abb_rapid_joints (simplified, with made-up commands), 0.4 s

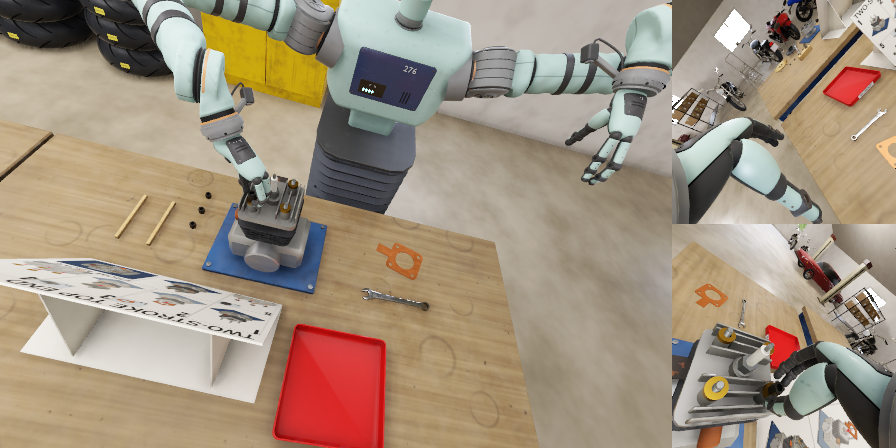R joints 99 85 -86 108 -81 53 151, 515 -225 228, 1 1 -100, 60 80 1, 22, tips 13 22 105, 20 56 105, 6 56 105. L joints 137 112 -89 127 -111 100 -167, 391 329 397, 0 0 -100, -100 0 0, 81, tips 13 10 103, 18 -89 104, 3 -90 105. Torso joints 210. Base. Camera 868 -106 665, -60 8 -79, -14 97 20
T_ROB_R: MoveAbsJ [99.2,85.2,-86.5,108.1,-80.8,52.6,150.7], v10, fine, tool0;
T_ROB_R: g_MoveTo 21.7;
T_ROB_R: Set_thumb [12.8,22.0,104.7];
T_ROB_R: Set_index [20.2,56.5,105.1];
T_ROB_R: Set_middle [5.5,56.1,104.9];
T_ROB_L: MoveAbsJ [136.7,112.0,-89.4,126.8,-111.2,100.4,-167.0], v10, fine, tool0;
T_ROB_L: g_MoveTo 80.6;
T_ROB_L: Set_thumb [12.7,10.3,103.3];
T_ROB_L: Set_index [17.8,-89.0,104.3];
T_ROB_L: Set_middle [3.4,-89.5,105.2];
Set_torso [210.0];
Set_base [0.0,0.0,0.0];

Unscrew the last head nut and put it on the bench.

T_ROB_R: MoveAbsJ [96.8,83.1,-84.0,102.9,-72.5,58.3,130.8], v60, fine, tool0;
T_ROB_R: g_MoveTo 13.9;
T_ROB_R: Set_thumb [12.8,27.5,104.6];
T_ROB_R: Set_index [20.2,52.9,105.1];
T_ROB_R: Set_middle [5.5,52.6,104.9];
Set_base [0.0,0.1,0.0];
